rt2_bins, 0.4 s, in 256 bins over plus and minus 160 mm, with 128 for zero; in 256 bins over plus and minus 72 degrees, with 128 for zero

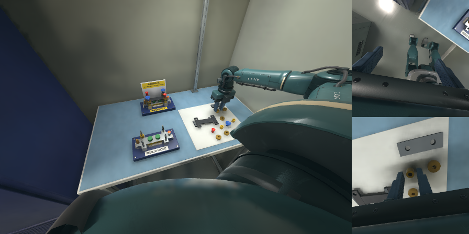R 378 -536 26, 0 0 -100, -29 -96 0, 27. L 300 217 337, 0 0 -100, 0 -100 0, 110. Base. Head -34 46. Camera 96 -46 476, 58 -40 -71, -57 -82 0

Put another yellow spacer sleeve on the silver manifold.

0 128 128 121 128 128 128 193 128 128 128 128 128 128 0 128 128 128 128 128
